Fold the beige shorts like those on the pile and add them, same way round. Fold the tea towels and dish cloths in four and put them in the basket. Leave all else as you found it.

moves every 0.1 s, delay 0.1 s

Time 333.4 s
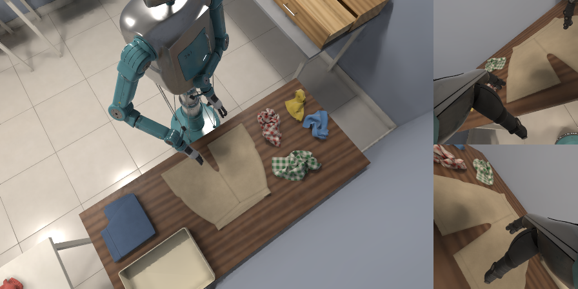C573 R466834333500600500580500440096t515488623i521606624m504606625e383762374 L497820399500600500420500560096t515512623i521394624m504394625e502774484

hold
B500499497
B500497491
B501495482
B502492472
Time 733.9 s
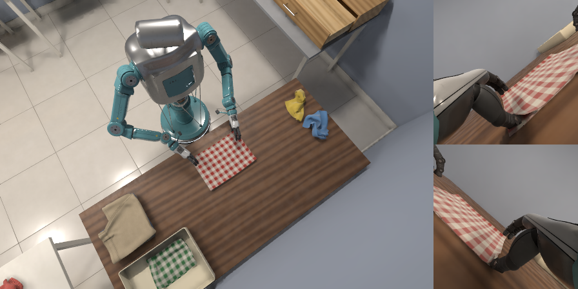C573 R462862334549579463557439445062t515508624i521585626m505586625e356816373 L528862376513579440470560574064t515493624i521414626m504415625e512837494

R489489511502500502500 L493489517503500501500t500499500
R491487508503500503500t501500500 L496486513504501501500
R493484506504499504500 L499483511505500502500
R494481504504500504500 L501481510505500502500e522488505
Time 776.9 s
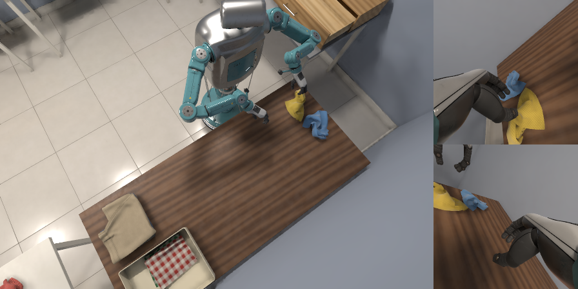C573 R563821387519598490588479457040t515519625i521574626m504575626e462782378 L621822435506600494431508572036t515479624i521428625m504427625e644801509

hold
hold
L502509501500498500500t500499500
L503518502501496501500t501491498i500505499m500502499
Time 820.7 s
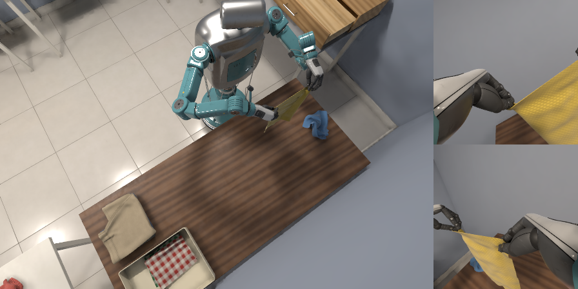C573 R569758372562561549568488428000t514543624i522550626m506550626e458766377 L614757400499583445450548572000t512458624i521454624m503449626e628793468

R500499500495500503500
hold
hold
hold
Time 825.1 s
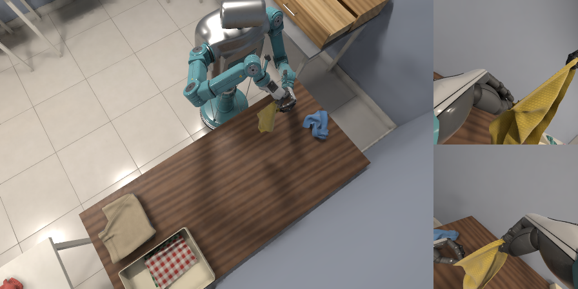C573 R567739375527596502569483430000t514543624i522550626m506549626e476737381 L584786388428498430431513571003t514461623i522445625m504441625e605834498

L507504505499501503500t501515501i499485500
R500500500 L506503505499501503500t500505500i499494499m501496499
L505503505499500504500i500498500
L504503504499500504500t500499500m500501500
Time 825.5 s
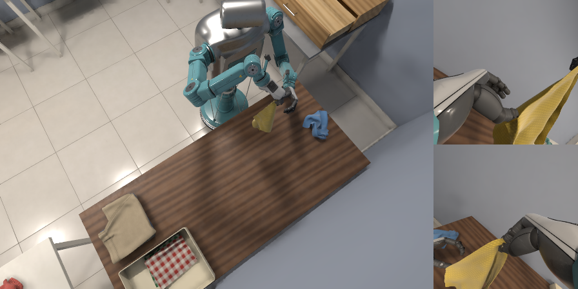C573 R567739375527596502569483430000t514543624i522550625m506549626e476736381 L587788390428493431431510571038t515480624i521427625m504427625e606834501

L504503504499500504500t500499500
L504504504499500504500
L503504504500501503500
L502503503500501503500
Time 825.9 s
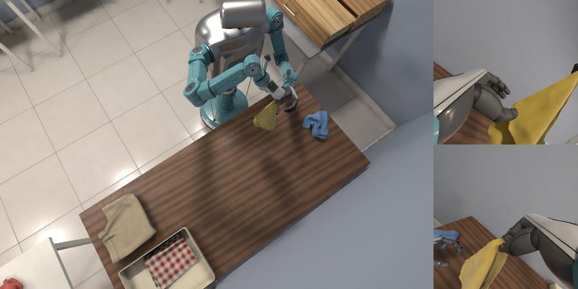C573 R567739375527596502569483430000t514543624i522550625m506549626e476736381 L589789392428488431430507571036t515479624i521427626m504428625e606835504

L501502502
hold
L500500500
hold
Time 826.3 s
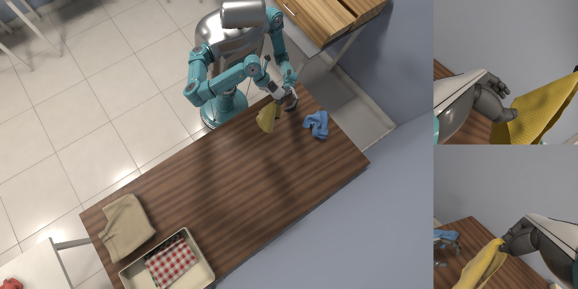C573 R567739375527596502569483430000t514543624i522550625m506549626e476736381 L589790393428486432431505572036t515479624i521427626m504428625e607835506

hold
hold
hold
hold
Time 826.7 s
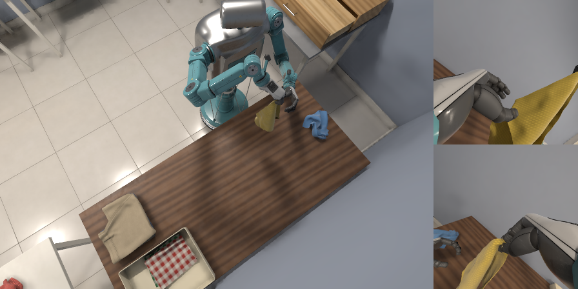C573 R567739375527596502569483430000t514543624i522550625m506549626e476736381 L589790393428486432431505572036t515479624i521427626m504428625e607835506

hold
hold
hold
hold
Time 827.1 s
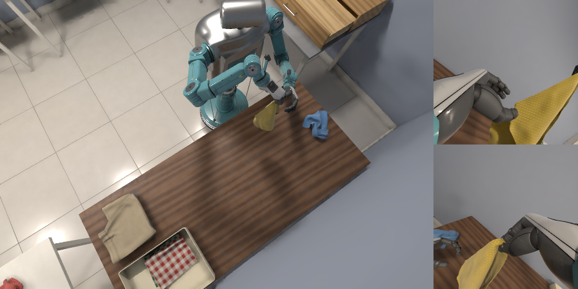C573 R567739375527596502569483430000t514543624i522550625m506549626e476736381 L589790393428486432431506572036t515479624i521427626m504428625e607835506

hold
hold
hold
hold
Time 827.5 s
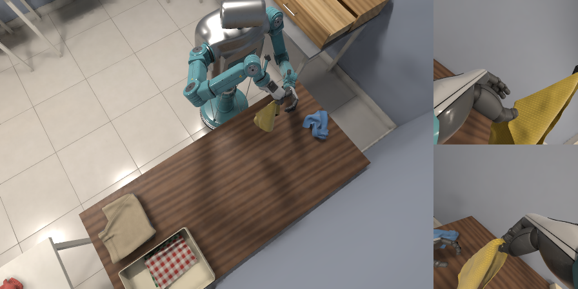C573 R567739375527596502569483430000t514543624i522550625m506549626e476736381 L589790393428486432431506572036t515479624i521427626m504428625e607835506

hold
hold
hold
hold
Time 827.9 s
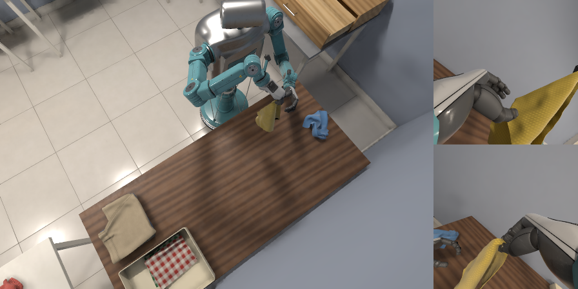C573 R567739375527596502569483430000t514543624i522550625m506549626e476736381 L589790393428486432431505572036t515479624i521427626m504428625e607835506

hold
hold
hold
hold
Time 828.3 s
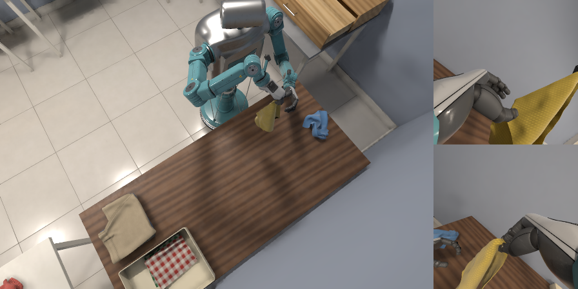C573 R567739375527596502569483430000t514543624i522550625m506549626e476736381 L589790393428486432431505572036t515479624i521427626m504428625e607835506

hold
hold
hold
hold
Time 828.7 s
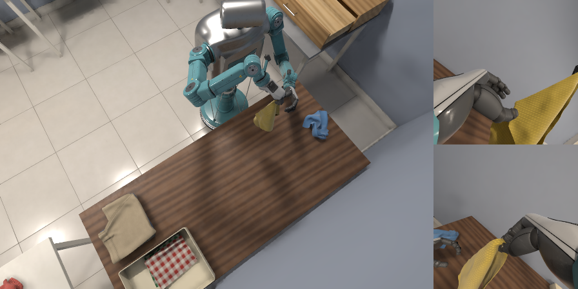C573 R567739375527596502569483430000t514543624i522550625m506549626e476736381 L589790393428486432431506572036t515479624i521427626m504428625e607835506

hold
hold
hold
hold
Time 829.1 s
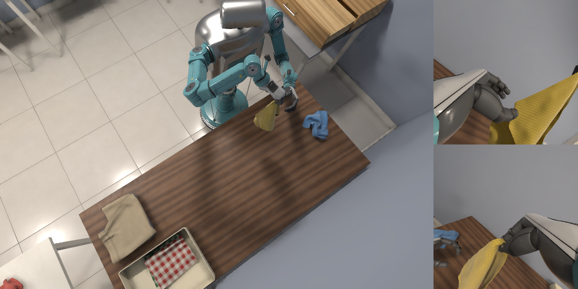C573 R567739375527596502569483430000t514543624i522550625m506549626e476736381 L589790393428486432431505572036t515479624i521427626m504428625e607835506

hold
hold
hold
hold
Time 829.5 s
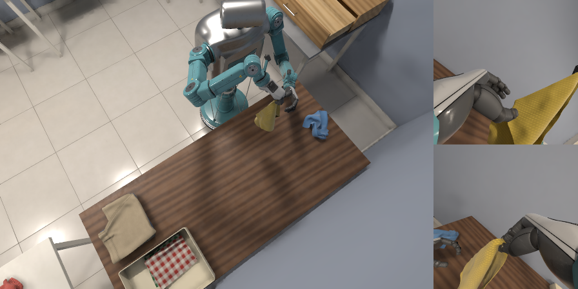C573 R567739375527596502569483430000t514543624i522550625m506549626e476736381 L589790393428486432431506572036t515479624i521427626m504428625e607835506

hold
hold
hold
hold
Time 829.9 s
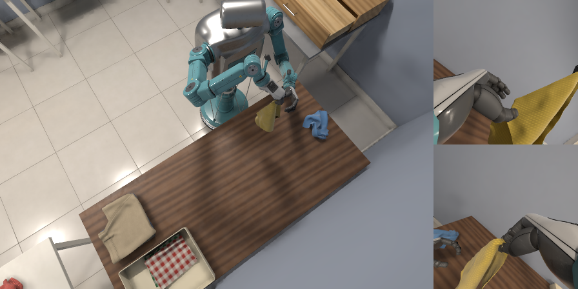C573 R567739375527596502569483430000t514543624i522550625m506549626e476736381 L589790393428486432431506572036t515479624i521427626m504428625e607835506

hold
hold
hold
hold
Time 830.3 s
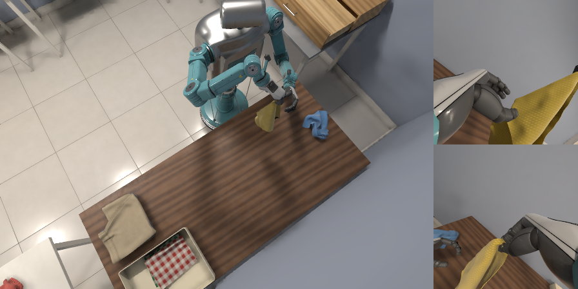C573 R567739375527596502569483430000t514543624i522550625m506549626e476736381 L589790393428486432431506572036t515479624i521427626m504428625e607835506

hold
hold
hold
hold
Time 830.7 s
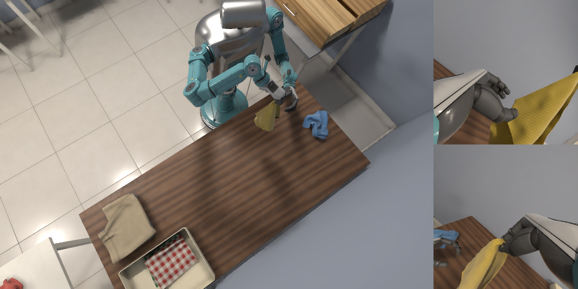C573 R567739375527596502569483430000t514543624i522550625m506549626e476736381 L589790393428486432431506572036t515479624i521427626m504428625e607835506

hold
hold
hold
hold
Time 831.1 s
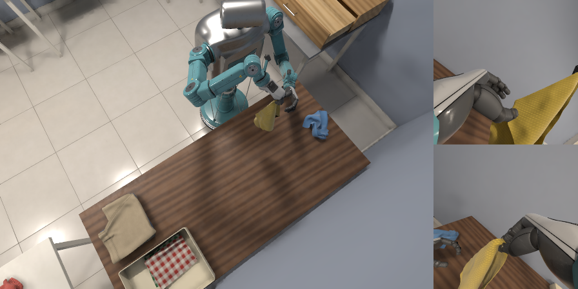C573 R567739375527596502569483430000t514543624i522550625m506549626e476736381 L589790393428486432431506572036t515479624i521427626m504428625e607835506

hold
hold
hold
hold
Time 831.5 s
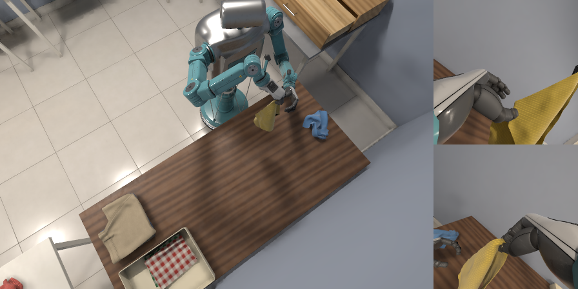C573 R567739375527596502569483430000t514543624i522550625m506549626e476736381 L589790393428486432431506572036t515479624i521427626m504428625e607835506

hold
hold
hold
hold
hold
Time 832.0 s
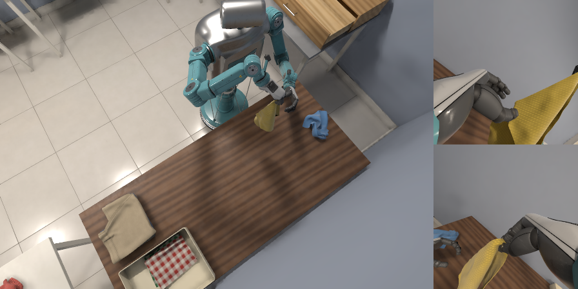C573 R567739375527596502569483430000t514543624i522550625m506549626e476736381 L589790393428486432431506572036t515479624i521427626m504428625e607835506

hold
hold
hold
hold
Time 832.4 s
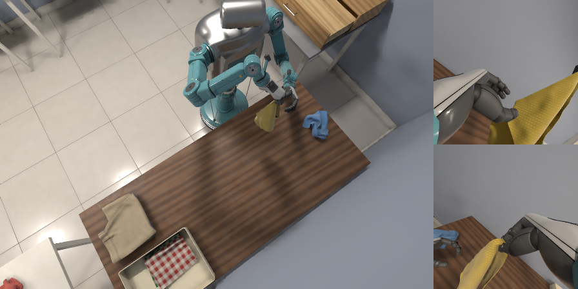C573 R567739375527596502569483430000t514543624i522550625m506549626e476736381 L589790393428486432431506572036t515479624i521427626m504428625e607835506

hold
hold
hold
hold
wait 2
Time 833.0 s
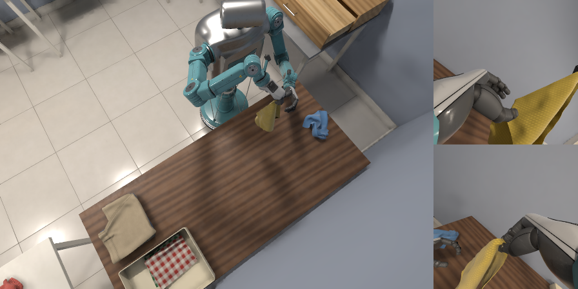C573 R567739375527596502569483430000t514543624i522550625m506549626e476736381 L589790393428486432431506572036t515479624i521427626m504428625e607835506

hold
hold
hold
R500500500500497500500 L500499500500501500500t500497500i500503500m500502500
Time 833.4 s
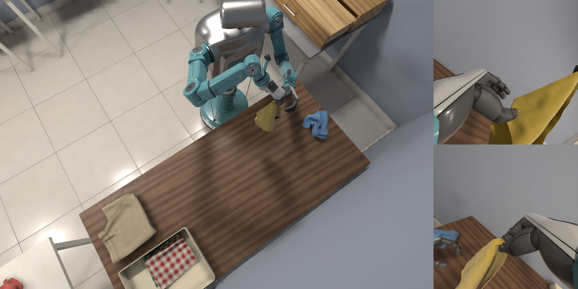C573 R567739375527596502569483430000t514543624i522550625m506549626e476736381 L589790393428486432431506572036t515479624i521427626m504428625e607835506

R500500500500493500500 L499499500500502500500t500496499i500504499m500501500
R500500499500489500500 L498499500500504500500t501486497i500510498m500504499
R500500499500487500500 L497498500501505500500t500498500i500503500m499500500
R500500499500487500500 L497498500501505500500t500490498i500507499m500503499
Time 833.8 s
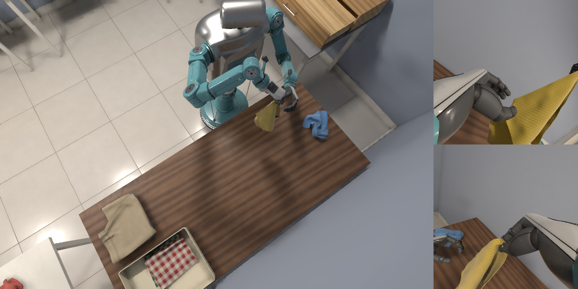C573 R567739375526596505575483436000t514543624i521550625m506549626e476738380 L589790393426486434433505574028t516474623i521432625m504430625e609834506

R500500499500487500500 L498498500501505500500t499506502i500496501m500500501
R500500499500486500500 L498498500501505500500
R501500499500486500500 L497497500501505500500
R501500500500486500500 L497497499501505500500t500503500
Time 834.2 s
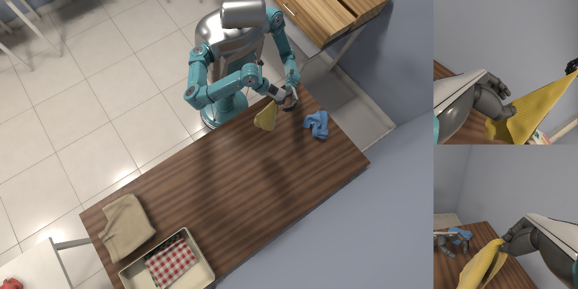C573 R567739375525596510587483454000t514543624i521549625m506549626e476741379 L587789393421487440439504579028t515474624i521432625m504431625e616830505

R500501500500486500500 L497498499501505500500
R500500499500487500500 L498498500501505499500
R501500499500487500500 L498498500501506499500
R501500500500486500500 L498497500501506500500
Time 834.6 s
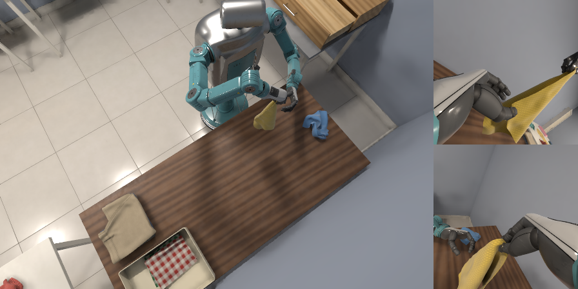C573 R567739375523596514594483470000t513543624i521549625m506550626e478743378 L586788393417488445444503583030t515476624i521431625m504431625e622826504

R500501500500486500500 L498498500501505500500
R500500499500486500500 L497498500501505500500
R500500499500487500500 L497498500501505500500
R501500500500487500500e510497502 L497497500501505500500e514485497
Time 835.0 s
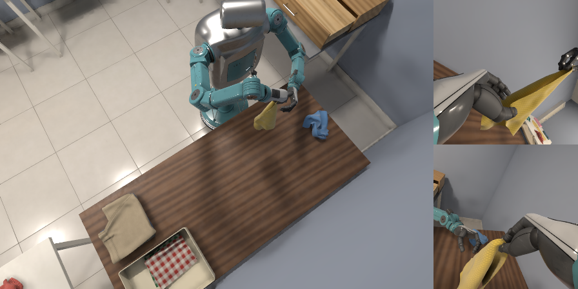C573 R567739374519596519598482492000t513543624i521549625m506550626e482745378 L584787393413489453452502588030t515476624i521431625m504431625e628820503

R501500500500486500500 L497498500501505499500
R500500500500486500500 L498498500501505499500
R500501500500487501500 L498498500501505500500
R501500500500489500500 L498498500501504500500
